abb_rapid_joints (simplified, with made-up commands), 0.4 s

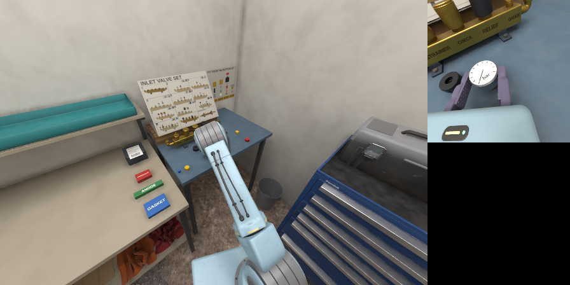R joints -16 56 -22 105 162 65 1, 752 6 857, 98 0 -22, 0 -100 0, 46. Torso joints 464. Head -13 38. Camera 24 165 1464, 76 -18 -62, -23 -97 0
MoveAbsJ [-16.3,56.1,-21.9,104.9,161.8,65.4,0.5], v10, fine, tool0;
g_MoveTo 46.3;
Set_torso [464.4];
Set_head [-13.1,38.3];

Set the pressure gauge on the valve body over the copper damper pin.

MoveAbsJ [-13.2,51.9,-20.7,100.6,157.6,57.6,4.3], v150, fine, tool0;
g_MoveTo 36.8;
Set_head [-13.1,38.2];
